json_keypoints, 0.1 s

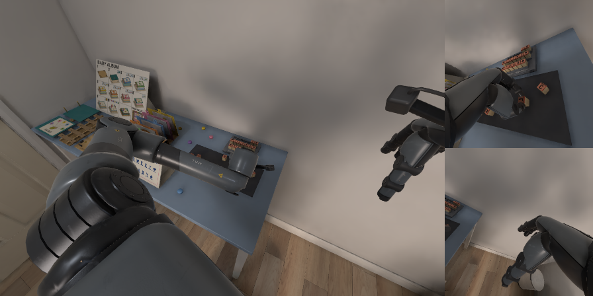R 441 -52 382, 0 0 -100, 100 0 0, 96, tips 17 -13 122, 29 106 123, 6 107 125, -18 107 121. L 481 275 43, -1 0 -100, -72 -69 0, 0, tips 15 -35 123, 25 -61 125, 6 -44 71, -13 -40 64. Camera 112 53 621, 53 45 -72, 65 -76 0
{"right": {"points": [440.9, -52.4, 501.9, 382.8, -52.5, 381.9, 498.8, -52.5, 381.8], "thumb": [16.8, -12.7, 121.9], "index": [29.1, 106.0, 123.5], "middle": [5.6, 107.0, 124.6], "ring": [-18.0, 106.8, 121.1]}, "left": {"points": [481.9, 274.4, 163.1, 473.6, 267.6, 43.2, 488.2, 281.6, 43.1], "thumb": [15.1, -35.3, 122.8], "index": [24.7, -60.5, 124.7], "middle": [5.6, -43.6, 71.5], "ring": [-13.2, -40.4, 63.5]}}

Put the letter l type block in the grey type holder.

{"right": {"points": [440.6, -52.7, 502.0, 382.6, -52.7, 382.0, 498.6, -52.7, 382.0]}, "left": {"points": [482.1, 274.4, 186.9, 473.9, 267.9, 66.9, 488.5, 281.6, 66.8], "thumb": [18.6, -47.3, 119.3], "index": [23.7, -46.7, 119.5], "middle": [5.6, -43.6, 69.3], "ring": [-13.2, -40.4, 61.2]}}
